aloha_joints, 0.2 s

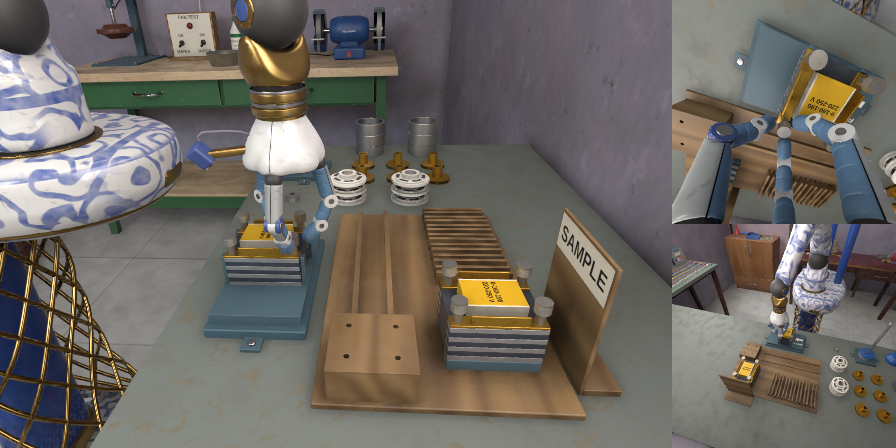R joints 2 34 -18 119 21 30 -117, 439 -115 93, 0 1 -100, 15 99 1, 24, tips 0 -20 147, 17 10 147, -17 10 146. Torso joints 576. Base. Camera 541 -579 355, -9 88 -47, 100 8 -3
[0.033, 0.590, -0.313, 2.085, 0.368, 0.519, -2.036, 0.17, 0.000, -0.020, 0.147, 0.017, 0.010, 0.147, -0.017, 0.010, 0.146, 0.576, 0.000, 0.000, 0.000]

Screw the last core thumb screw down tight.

[0.149, 0.575, -0.174, 2.086, 0.208, 0.496, -2.408, 0.17, 0.000, -0.020, 0.147, 0.017, 0.010, 0.147, -0.017, 0.010, 0.146, 0.576, 0.000, 0.000, 0.000]
